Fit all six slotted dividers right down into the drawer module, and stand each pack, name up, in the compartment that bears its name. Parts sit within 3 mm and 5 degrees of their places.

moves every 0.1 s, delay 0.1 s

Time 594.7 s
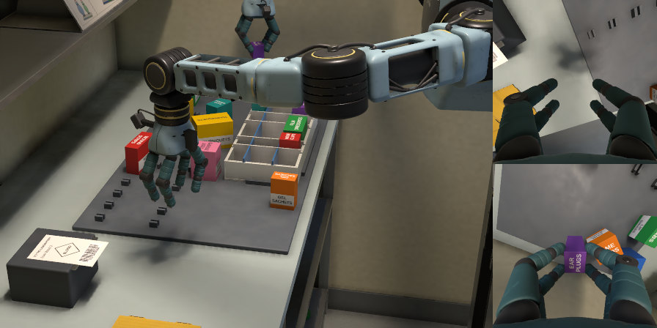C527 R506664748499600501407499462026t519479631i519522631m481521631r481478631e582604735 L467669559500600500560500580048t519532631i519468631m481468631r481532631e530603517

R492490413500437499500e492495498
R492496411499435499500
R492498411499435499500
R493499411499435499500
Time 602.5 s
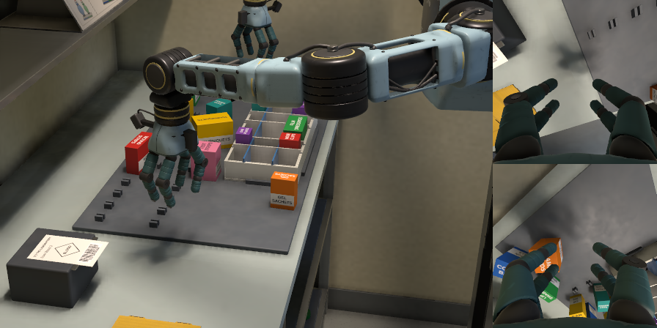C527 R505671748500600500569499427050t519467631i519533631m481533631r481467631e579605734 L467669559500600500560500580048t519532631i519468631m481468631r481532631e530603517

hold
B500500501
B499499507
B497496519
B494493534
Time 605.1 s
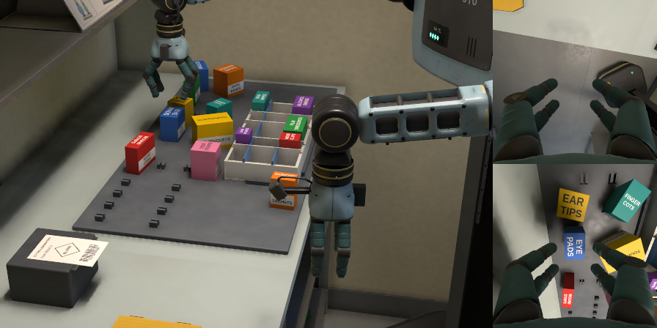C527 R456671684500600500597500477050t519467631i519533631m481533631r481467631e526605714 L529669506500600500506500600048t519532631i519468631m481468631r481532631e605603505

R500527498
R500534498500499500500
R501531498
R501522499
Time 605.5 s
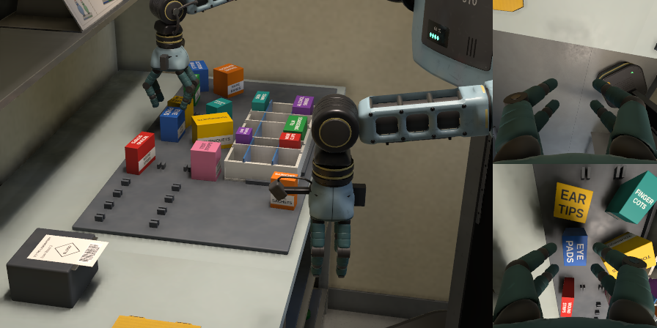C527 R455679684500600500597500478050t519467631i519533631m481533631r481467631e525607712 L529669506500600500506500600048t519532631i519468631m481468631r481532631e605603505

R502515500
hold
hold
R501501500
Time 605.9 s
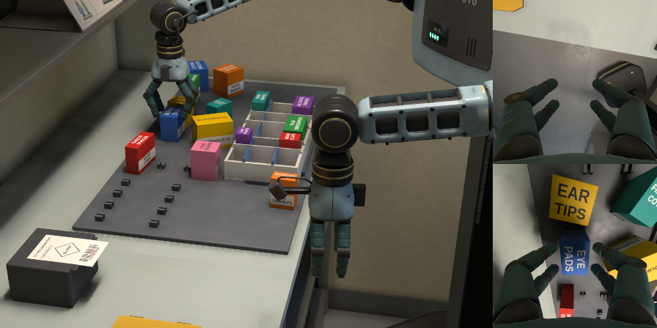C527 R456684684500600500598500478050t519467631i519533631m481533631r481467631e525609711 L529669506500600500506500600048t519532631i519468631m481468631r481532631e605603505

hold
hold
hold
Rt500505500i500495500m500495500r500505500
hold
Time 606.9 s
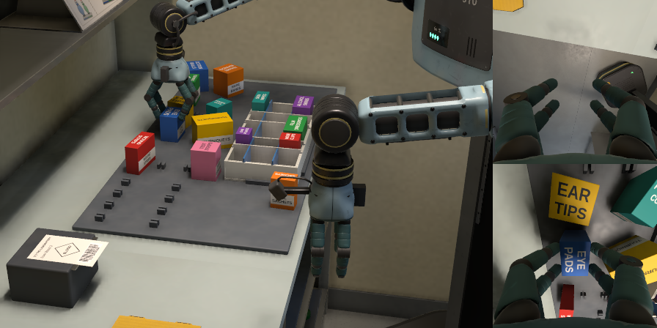C527 R455684684500600500598500478038t519473631i519528631m481527631r481472631e525609711 L529669506500600500506500600048t519532631i519468631m481468631r481532631e605603505

hold
Rm500493498
Ri500494499
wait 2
R502497500
R502490500
R502480500
R504462498500496500500
R508447494500491500500
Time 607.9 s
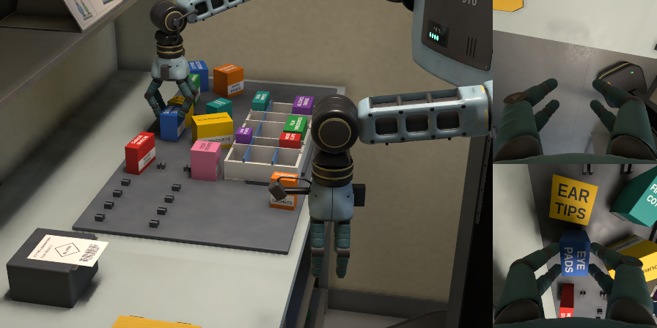C527 R455682684500600500598500478038t519473631i519528631m481527631r481472631e525609712 L529669506500600500506500600048t519532631i519468631m481468631r481532631e605603505

R517442487500479500500
R526448479501466500500
R535464472501453500500
R541479467501444500500
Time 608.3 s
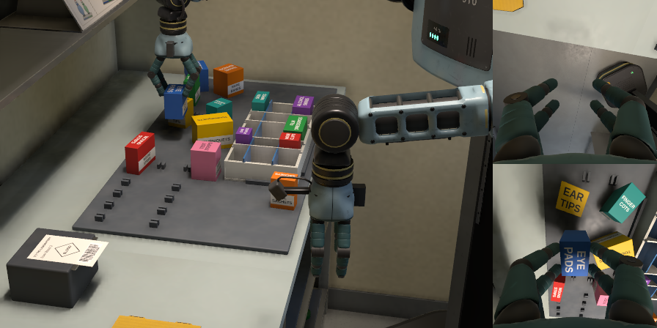C527 R459667681500600500600500494038t519473631i519528631m481527631r481472631e528604716 L529669506500600500506500600048t519532631i519468631m481468631r481532631e605603505

R544490463500439500500
R546496462500436499500
R547499461500435499500
R548500461500435499500
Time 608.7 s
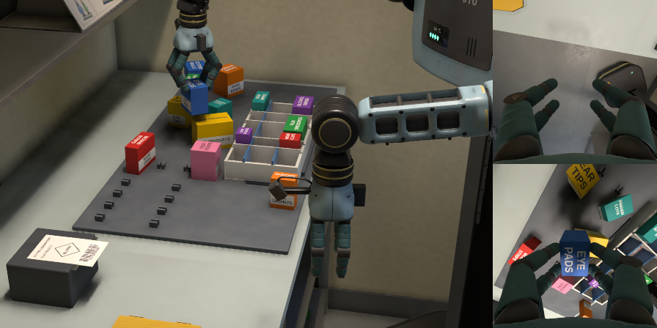C527 R471662671499600500586501551038t519473631i519528631m481527631r481472631e531603719 L529669506500600500506500600048t519532631i519468631m481468631r481532631e605603505

R548500461500435499500
R548500461500435499500e497499498
R548500461500435499500e495499495
R547500461500435499500e492497493
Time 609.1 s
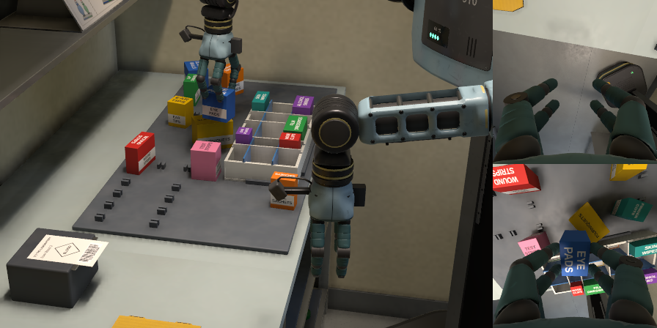C527 R485662659499600501535500594038t519473631i519528631m481527631r481472631e532603720 L529669506500600500506500600048t519532631i519468631m481468631r481532631e605603505

R547500461500434499500e491500491
R547500461500434499500e488501488
R547500461500435499500e485502483
R547500462500436499500
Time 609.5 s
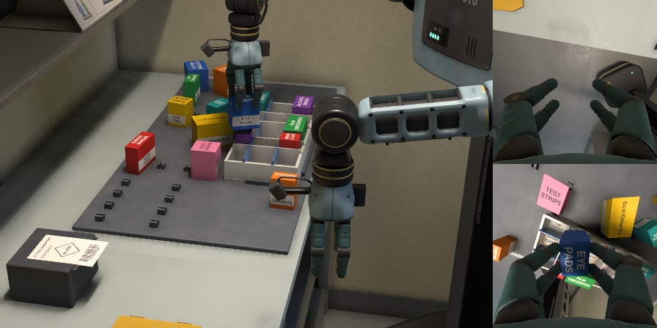C527 R499662648499600501468499595038t519473631i519528631m481527631r481472631e529603718 L529669506500600500506500600048t519532631i519468631m481468631r481532631e605603505

R546500463500437499500
R544500465500440499500
R538501470499448499500
R530503476499459499500
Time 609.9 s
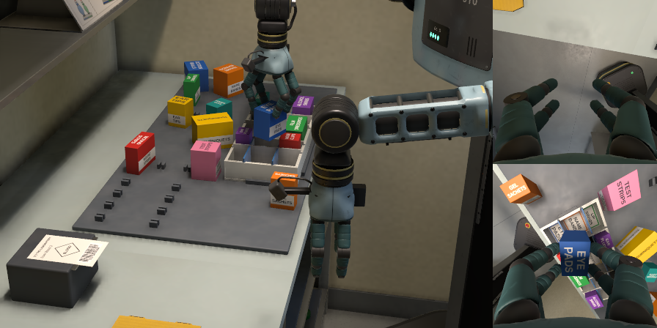C527 R512662637500600501417499555038t519473631i519528631m481527631r481472631e525604712 L529669506500600500506500600048t519532631i519468631m481468631r481532631e605603505

R520505485499474500500
R511506492500486500500
R506505497
hold
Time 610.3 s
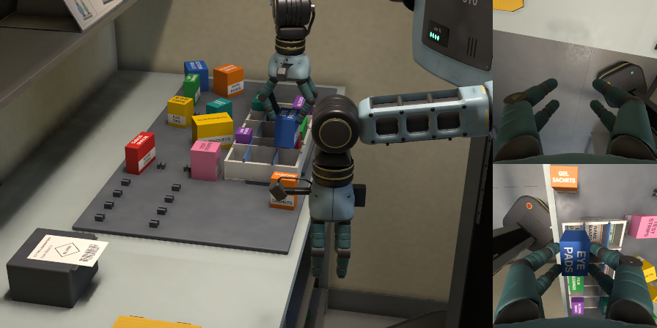C527 R520663631500600500403500522038t519473631i519528631m481527631r481472631e521605707 L529669505500600500506500600048t519532631i519468631m481468631r481532631e605603505

hold
R501500500499500500500
hold
hold
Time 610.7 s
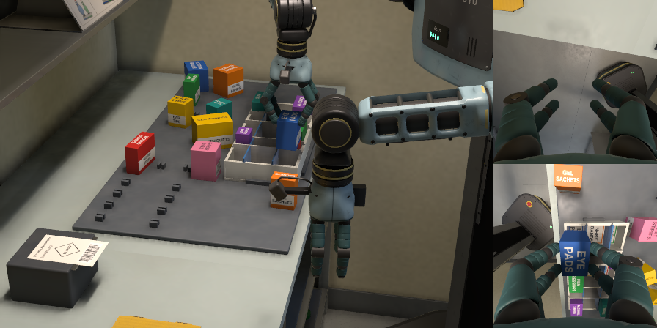C527 R520664630500600500402500521038t519473631i519528631m481527631r481472631e521605707 L529669505500600500506500600048t519532631i519468631m481468631r481532631e605603505

R500500501500500500500
hold
hold
R500502500
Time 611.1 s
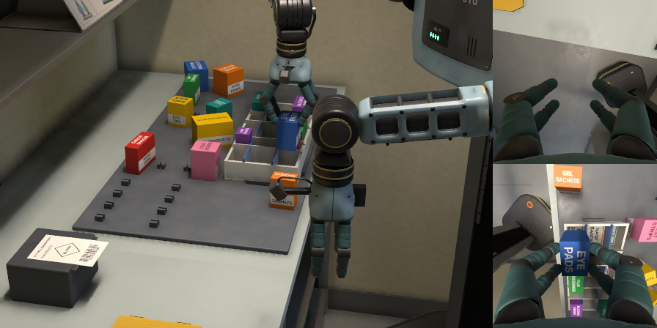C527 R520664630500600500402500521038t519473631i519528631m481527631r481472631e521605707 L529669505500600500506500600048t519532631i519468631m481468631r481532631e605603505

R500506500500499500500
R500511500
R501515500
R500521502
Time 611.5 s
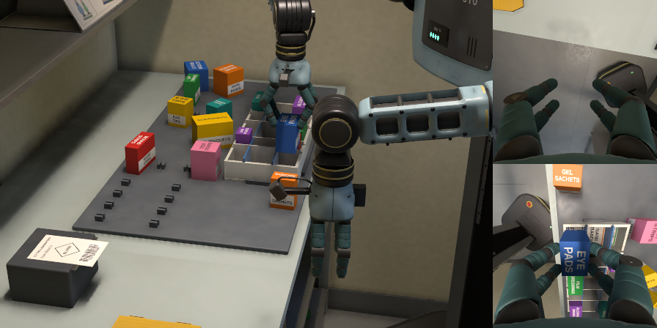C527 R520666630500600500402500520038t519473631i519528631m481527631r481472631e521606707 L529669505500600500506500600048t519532631i519468631m481468631r481532631e605603505

R499526503
R499530503500500499500
R499531501
R500528500500500499500m500494499r500507498e498507495
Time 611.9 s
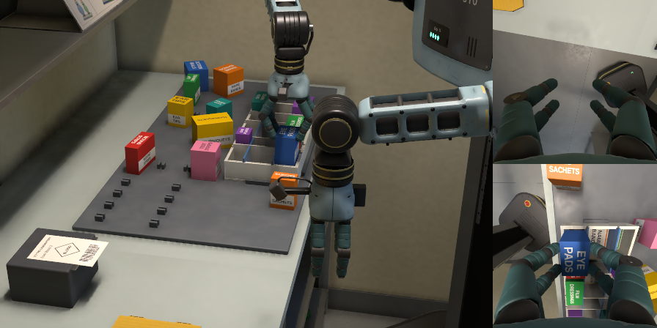C527 R520674631501600500402501520038t519473631i519528631m481527631r481472631e522608707 L529669505500600500506500600048t519532631i519468631m481468631r481532631e605603505

R501524499
R501517500
R501512500
hold
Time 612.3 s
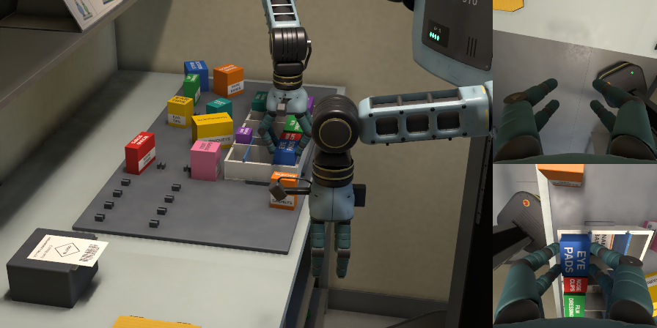C527 R519681631501600501402501520038t519473631i519528631m481527631r481473631e521611705 L529669505500600500506500600048t519532631i519468631m481468631r481532631e605603505

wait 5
R501500501
R501501501
hold
hold
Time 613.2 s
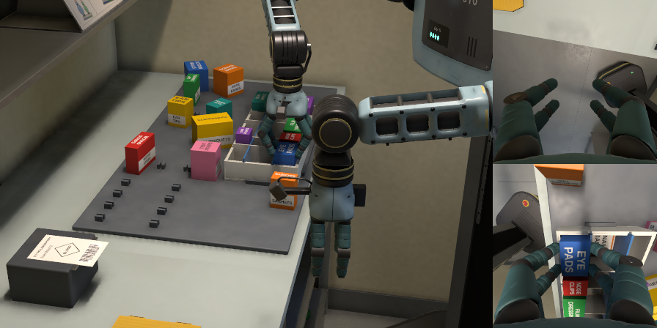C527 R519683631501600500402501520038t519473631i519528631m481527631r481473631e521611705 L529669505500600500506500600048t519532631i519468631m481468631r481532631e605603505

R500500501t500503499i500495499m500495499r500505499
R500498501t500501500i500498500m500498500r500502500
R500492501t500499500i500501500m500501500r500499500
R499485501500502500500t500497500i500503500m500503500r500497500
R494477502500509500500t500495500i500505500m500505500r500495500
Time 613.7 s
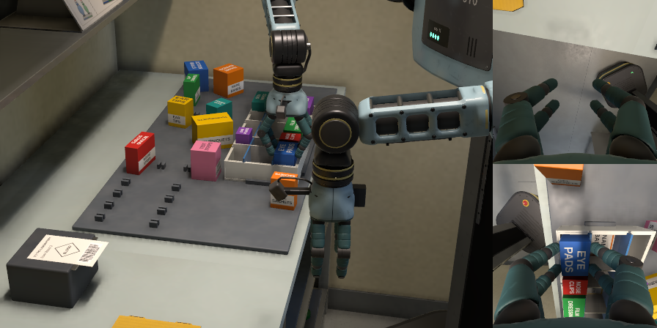C527 R519682631501600500402501520041t519472631i519529631m481528631r481471631e521611705 L529669505500600500506500600048t519532631i519468631m481468631r481532631e605603505

R486473504501519500500
R474477507502533499500i500502500r500498500
R463486510502546499500
R455493513502555499500
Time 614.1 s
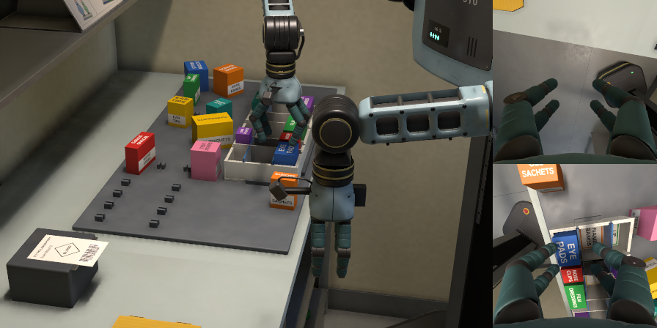C527 R514675632502600501408501540049t519468631i519532631m481532631r481468631e522609707 L529669505500600500506500600048t519532631i519468631m481468631r481532631e605603505

R450497514502561499500
R449499515502564498500e498499497
R448499515502565498500e496498494
R448499515501566498500e495499492
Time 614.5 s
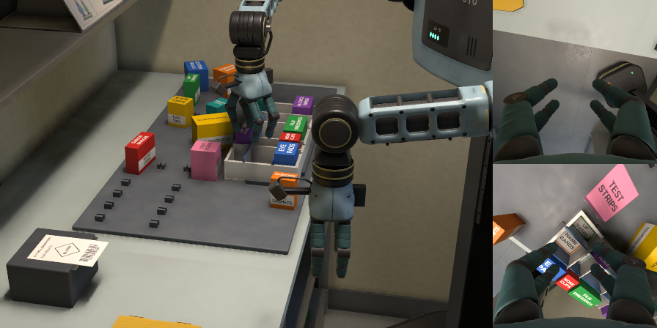C527 R500674636505600501449502586049t519468631i519532631m481533631r481468631e522608707 L529669506500600500506500600048t519532631i519468631m481468631r481532631e605603505

R447499514501566498500e494499490
R447499514500566498500
R447499515500566497500
R448500515499566498500
